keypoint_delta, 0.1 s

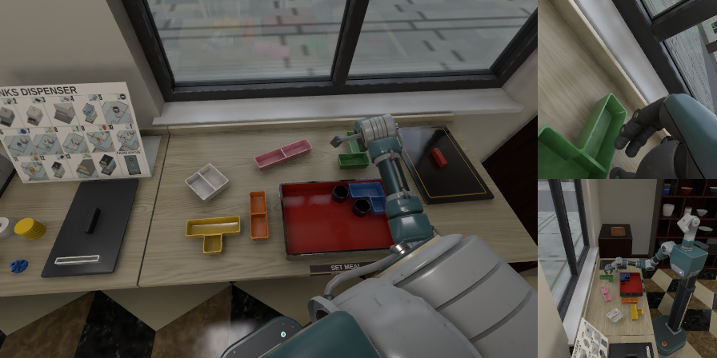R 314 628 563, 34 94 8, -5 -7 100, 17, tips 15 31 124, 24 62 125, 7 62 125, -10 40 66, -22 39 59. Base. Head -29 56. Camera 701, 0 83 56, 100 0 0

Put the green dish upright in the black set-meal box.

R501506499t500500500i500500500m500500500r500500500l500500500 B500500500
